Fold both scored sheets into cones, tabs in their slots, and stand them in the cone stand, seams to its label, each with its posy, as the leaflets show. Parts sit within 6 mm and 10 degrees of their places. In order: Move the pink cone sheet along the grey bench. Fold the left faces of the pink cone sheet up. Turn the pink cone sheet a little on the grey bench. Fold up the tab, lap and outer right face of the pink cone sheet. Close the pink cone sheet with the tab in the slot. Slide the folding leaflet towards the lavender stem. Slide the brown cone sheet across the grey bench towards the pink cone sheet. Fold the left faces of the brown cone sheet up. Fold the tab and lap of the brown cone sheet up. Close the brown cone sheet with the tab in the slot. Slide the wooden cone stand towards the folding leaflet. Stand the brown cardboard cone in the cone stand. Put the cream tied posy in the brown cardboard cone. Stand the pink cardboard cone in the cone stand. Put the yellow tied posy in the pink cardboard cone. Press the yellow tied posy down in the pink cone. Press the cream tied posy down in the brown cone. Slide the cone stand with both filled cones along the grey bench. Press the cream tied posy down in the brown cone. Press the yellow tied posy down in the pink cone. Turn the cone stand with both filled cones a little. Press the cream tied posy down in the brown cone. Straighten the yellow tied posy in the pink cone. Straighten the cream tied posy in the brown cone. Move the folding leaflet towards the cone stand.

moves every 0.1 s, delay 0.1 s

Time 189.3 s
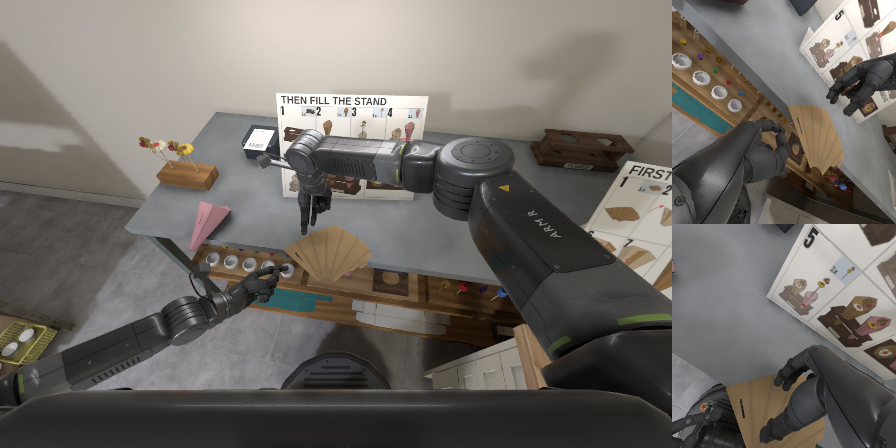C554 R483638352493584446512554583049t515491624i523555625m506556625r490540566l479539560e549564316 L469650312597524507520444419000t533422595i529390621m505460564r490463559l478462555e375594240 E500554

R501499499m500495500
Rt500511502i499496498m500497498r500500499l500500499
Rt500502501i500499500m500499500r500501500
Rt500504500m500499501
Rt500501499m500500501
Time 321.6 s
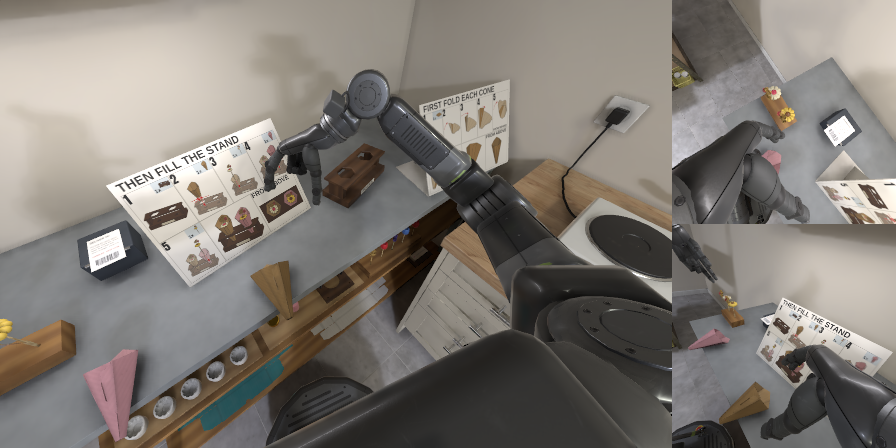C550 R476588341486589457406501533089t515495624i524598626m506599625r490540566l479539559e567583329 L369575281534566567573436526096t515512623i523396625m507394626r490459566l479461560e372548180 E478550

R469531481499484489500
R470531480499484490500
R470531480499484490500
R470532480499483490500
R469533481499483490500
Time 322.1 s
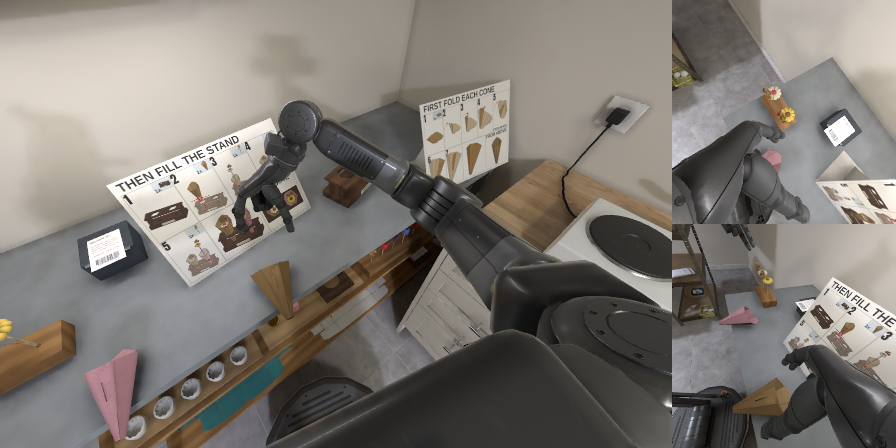C550 R461604332516588455402520505089t515495624i524598626m506599625r490540566l479539559e544584330 L369575281534566567573436526096t515512623i523396625m507394626r490459566l479461560e372548180 E478550

R472534482500484490500
R477537484500484490500
R487537490500485491500
R497536496499486491500
R505530501500488493500
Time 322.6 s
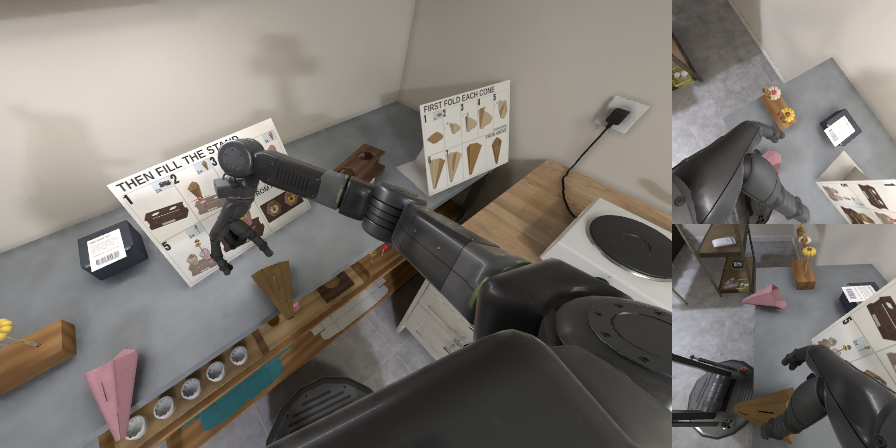C550 R451623325543582462410537477089t515495624i524598626m506599625r490540566l479539559e523584326 L369575282534566567573436526096t515512623i523396625m507394626r490459566l479461560e372548181 E478550

R507524503500491495500
R506513503500495497500
hold
hold
hold
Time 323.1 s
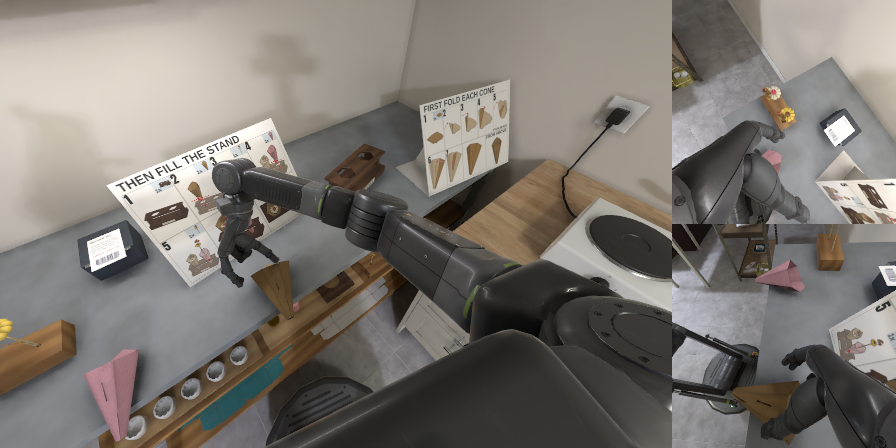C550 R453631326553578467416543467089t515495624i524598626m506599625r490540566l479539559e519584324 L370575282534566567573436526096t515512623i523396625m507394626r490459566l479461560e372548180 E478550

hold
hold
hold
R502499500
hold
hold
R501499500
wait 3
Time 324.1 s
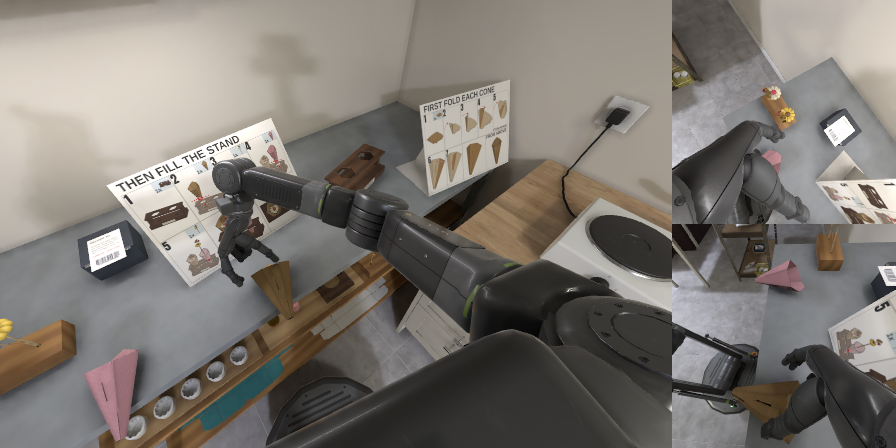C550 R453631326553578467416543467089t515495624i524598626m506599625r490540566l479539559e519584324 L369575282534566567573436526096t515512623i523396625m507394626r490459566l479461560e372548180 E478550

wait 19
R504508502t500499500i500501500m500501500
R507517504
R510522505501500500500
R510520505
R510518505
R508515504
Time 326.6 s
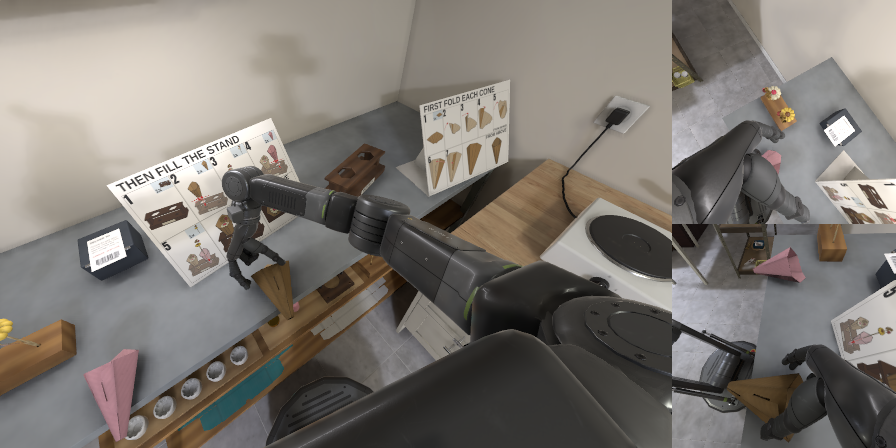C550 R457640328553578467416543468090t515494624i524599626m506600625r490540566l479539559e521588323 L370575282534566567573436526096t515512623i523396625m507394626r490459566l479461560e372548180 E478550

R506511502
R504508501500501500500
R503504501
R502501500500500500500
hold
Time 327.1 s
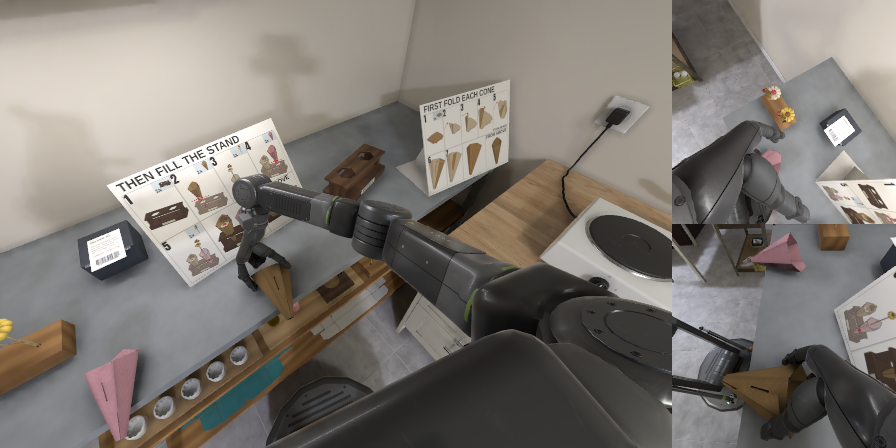C550 R459645330553578467416543468090t515494624i524599626m506600625r490540566l479539559e522589322 L369575282534566567573436526096t515512623i523396625m507394626r490459566l479461560e372548180 E478550

hold
Rt500503500i500498500m500497500
Rt500505500i500496500m500495500
Ri500496500m500495500
Rt500504500i500496500m500495500
Rt500504500i500496500m500495500
Rt500504500i500496500m500495500
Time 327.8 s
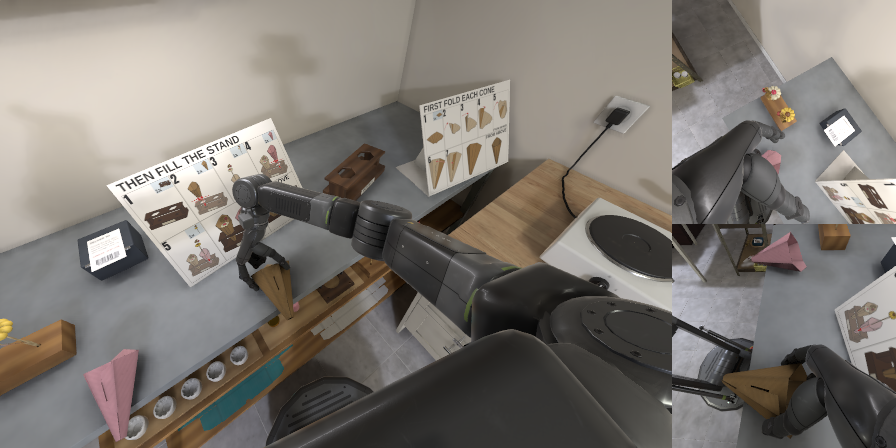C550 R459645329553578467416543468078t515500625i524594626m506593625r490540566l479539559e522589322 L369575282534566567573436526096t515512623i523396625m507394626r490459566l479461560e372548180 E478550

Rt500504500i500497500m500495500
Rt500499500i500496500m501500500
hold
Ri500496500
Ri500496500
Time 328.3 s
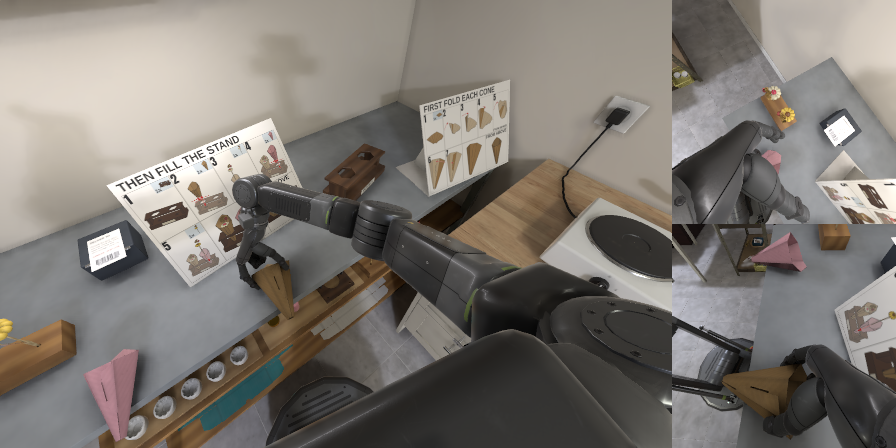C550 R459645329553578467416543468074t515501625i524588626m507591625r490540566l479539559e522589322 L369575282534566567573436526096t515512623i523396625m507394626r490459566l479461560e372548180 E478550

Ri500501500
Rt500505500i500501500m499498500r500500499l500500499
Rr500500497l500500498
Ri500498500m500498500l500500497
Rt500503500i500497500m500496500r500500497
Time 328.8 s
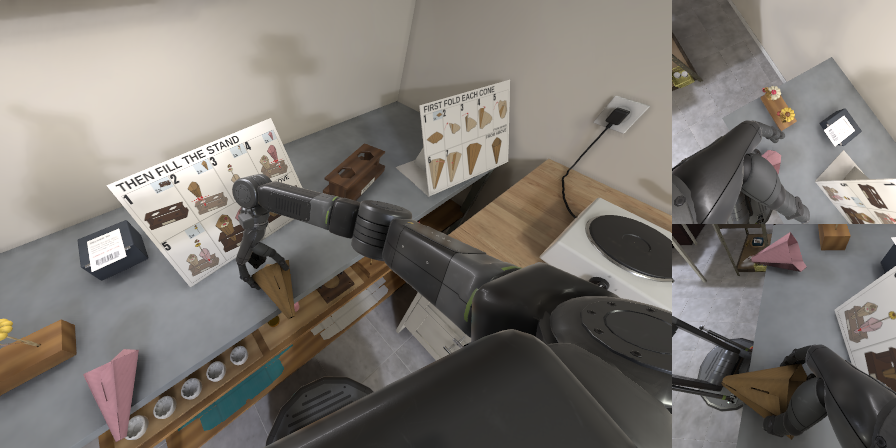C550 R459645329553578467416543468071t515503624i524588626m506590625r490540564l479539558e522589322 L369575282534566567573436526096t515512623i523396625m507394626r490459566l479461560e372548180 E478550

Rr500501498l500501498
Rt500504500i500497500
Rm500497500r500501499
Rt500505500
R501497500
R502486500503499503500
